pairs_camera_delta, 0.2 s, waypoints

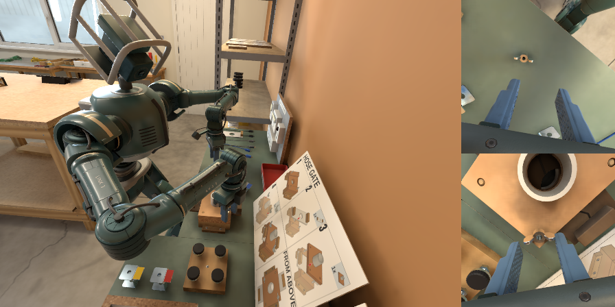R -5 198 683, -6 85 53, 60 -39 70, 40. L -73 22 916, -6 85 53, -34 -51 79, 44. Base. Camera 606, 6 -85 -53

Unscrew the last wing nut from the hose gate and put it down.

R: position x=-7 y=-5 z=+7 rotation rx=+0.2 ry=+0.1 rz=+0.0 grip=+1 | L: rotation rx=-0.1 ry=+0.0 rz=+0.0 | base forward=+0 left=+0 turn_left=+0.0
